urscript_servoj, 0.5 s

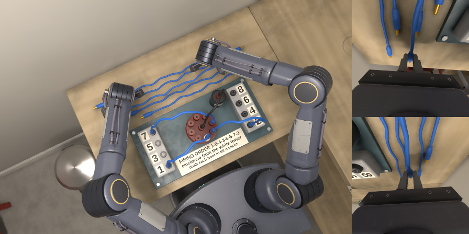R joints 4 50 25 77 -65 85 -50, 560 -229 66, 1 -46 -89, 100 1 0, 14. L joints 4 46 18 79 -55 75 -57, 557 252 57, 0 35 -94, -100 0 0, 14. Torso joints 513. Base. Camera 296 116 1138, 14 -7 -99, -44 -90 0
servoj([0.0653, 0.8727, 0.4446, 1.3525, -1.1377, 1.4750, -0.8705]) # right
rq_move(224) # right
servoj([0.0775, 0.7948, 0.3086, 1.3826, -0.9661, 1.3085, -0.9927]) # left
rq_move(224) # left
set_torso([0.513])
set_base([0.000, 0.000, 0.0000])

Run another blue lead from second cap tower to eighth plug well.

servoj([0.2340, 0.6801, 0.6330, 1.4375, -0.8961, 1.4249, -0.9859]) # right
rq_move(254) # right
servoj([0.3230, 0.5491, 0.4920, 1.5374, -0.6205, 1.2183, -1.2113]) # left
rq_move(254) # left
